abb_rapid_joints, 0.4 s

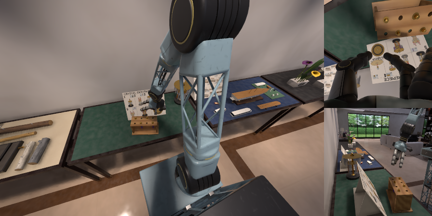R joints 6 17 8 134 -35 13 -26, 592 -15 276, 32 -9 -95, 47 88 8, 31, tips 0 -28 176, 30 125 157, 0 26 178, -30 125 157. Torso joints 664. Base. Head -22 48. Camera 13 174 963, 62 -25 -74, -38 -93 0
MoveAbsJ [5.8,16.7,7.6,134.4,-35.2,13.0,-26.5], vmax, fine, tool0;
g_MoveTo 30.7;
Set_thumb [0.0,-28.2,176.3];
Set_index [30.3,124.9,156.9];
Set_middle [0.0,25.9,178.1];
Set_ring [-30.3,124.7,156.9];
Set_torso [663.8];
Set_base [0.0,0.0,0.0];
Set_head [-22.1,48.0];

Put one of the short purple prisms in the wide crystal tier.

MoveAbsJ [4.2,18.2,7.6,140.5,-44.9,1.1,-41.6], vmax, fine, tool0;
g_MoveTo 30.5;
Set_thumb [0.0,-28.2,176.2];
Set_index [30.3,124.8,156.9];
Set_middle [0.0,25.9,178.0];
Set_ring [-30.3,124.9,156.7];
